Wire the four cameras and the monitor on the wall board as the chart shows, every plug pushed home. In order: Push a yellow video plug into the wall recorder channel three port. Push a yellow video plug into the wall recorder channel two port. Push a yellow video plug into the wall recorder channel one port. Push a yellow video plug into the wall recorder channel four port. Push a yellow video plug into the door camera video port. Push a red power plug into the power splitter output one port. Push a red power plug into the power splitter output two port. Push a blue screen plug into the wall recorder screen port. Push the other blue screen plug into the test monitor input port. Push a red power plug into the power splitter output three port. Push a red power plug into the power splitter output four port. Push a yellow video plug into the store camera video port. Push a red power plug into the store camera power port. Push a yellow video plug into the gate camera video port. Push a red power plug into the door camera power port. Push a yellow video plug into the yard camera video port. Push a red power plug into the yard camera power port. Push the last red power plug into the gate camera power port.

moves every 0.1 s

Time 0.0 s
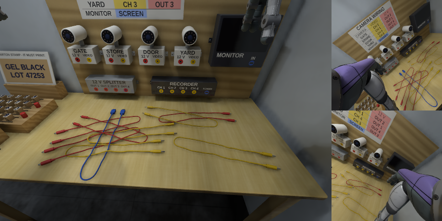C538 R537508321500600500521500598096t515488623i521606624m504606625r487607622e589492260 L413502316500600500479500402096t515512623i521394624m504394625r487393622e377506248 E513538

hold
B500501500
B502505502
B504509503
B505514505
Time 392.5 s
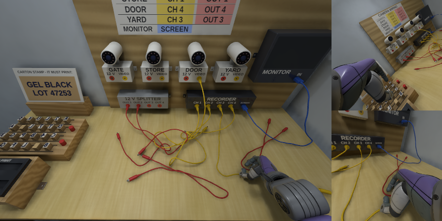C543 R570628311468589532570500571006t518531606i518561608m506543575r490540566e583596204 L382572299514593535466538414017t515476624i516431625m506457574r490460566e381554194 E500543

Ri500495500
Rt499503500i500495500
Rt500504500i501495500
Ri501495500
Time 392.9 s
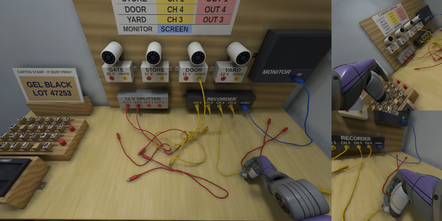C543 R570628311468589532570500571001t518534607i519555608m506543575r490540566e583596204 L382572299514593535466538414017t515476624i516431625m506457574r490460566e381554194 E500543

Rt500504500i501495500
Ri500495499
Rt499503500i500495499
R500501500t499503500
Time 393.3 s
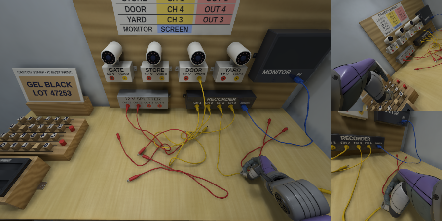C543 R570628311468589532570500571000t518537607i519550609m506543575r490540566e583596204 L382572299514593535466538414017t515476624i516431625m506457574r490460566e381554194 E500543

Rt499505500
Rt500503498i501497497
Rt500507496i502492495m500500497r500500498
Rt501511493i503488491r500500497
Rt501513493m500500497
Ri503488491m500500497r500500497
Rm500500497r500500497
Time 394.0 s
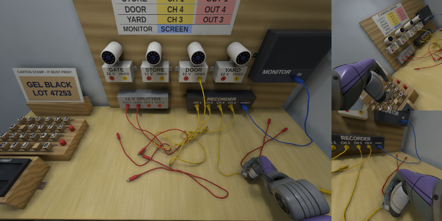C543 R570628311468589532570500571000t518537607i519550608m507544571r490540563e583596204 L382572299514593535466538414017t515476624i516431625m506457574r490460566e381554194 E500543

Rm500500497
Rm500500497r500500497
Rm500500497
Rm500500497r500501497
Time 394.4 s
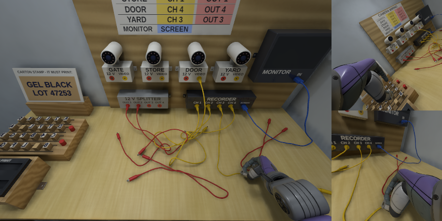C543 R570628311468589532570500571000t518537607i519550608m507544567r490540559e583596204 L382572299514593535466538414017t515476624i516431625m506457574r490460566e381554194 E500543

Rm500500497
R501500500m500500497r500501498
R501498500m500501498r500501499
R500496500
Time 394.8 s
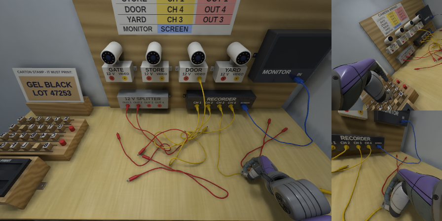C543 R570628311468589532570500571000t518537607i519550608m507544563r490542557e583595204 L382572299513593535466538414017t515476624i516431625m506457574r490460566e381554194 E500543

R500493500t500509495i502491494m500501499r500501499
R500492500t500506497i502493496r500501499
R500493500
hold
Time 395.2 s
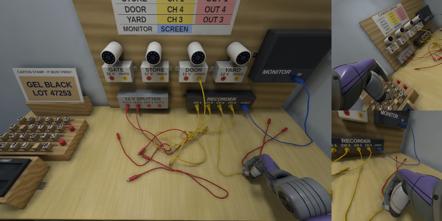C543 R571625311468589532570500571000t518537607i519550609m507545563r490543556e584595204 L382572299513593535466538414017t515476624i516431625m506457574r490460566e381554194 E500543

hold
hold
R491498494499500499500
R481496488498500498500
R474496483497500497500
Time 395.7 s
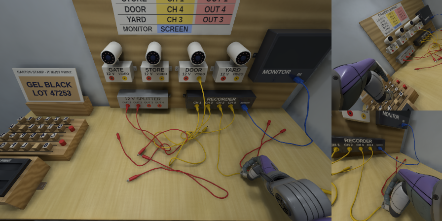C543 R568624309469590531570500571000t518537607i519550609m507545563r490543556e582596203 L382572299513593535466538414017t515476624i516431625m506457574r490460566e381554194 E500543

R471496481496500497500e487505495
R470496481496500497500e486505495
R470497481496500497500t500507496i502493495e483506496
R470498482496500497500e481507496
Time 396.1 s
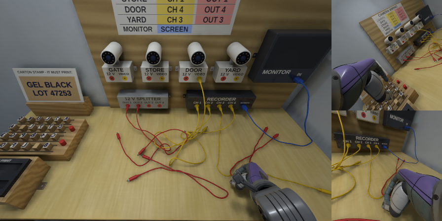C543 R556622301473593527570500571000t518537607i519550609m507545563r490543556e575599201 L382572300513593535466538414017t515476624i516431625m506457574r490460566e381554194 E500543

R470499483497500497500e479507497
R471500485497500497500e479507498
R470501486497500497500e478506499
R470501487497500498500
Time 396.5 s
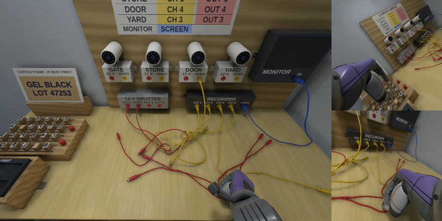C543 R541622292479595522571500571000t518537607i519550609m507545563r490543556e566601199 L382572299513593535466538414017t515476624i516431625m506457574r490460566e381554194 E500543

R470502487497499498500
R470503488497499498500e483505502
R471503488497500498500e492505508
R471503488497500498500e489504507
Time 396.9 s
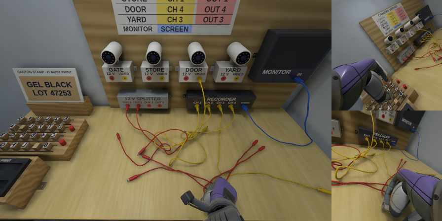C543 R530623287481596518570500571000t518537607i519550609m507545563r490543556e558603200 L382572299513593535466538414017t515476624i516431625m506457574r490460566e381554194 E500543

R472502489498500498500e482503502
R475502490498500498500e481502500
R479501492498500498500
R488501495
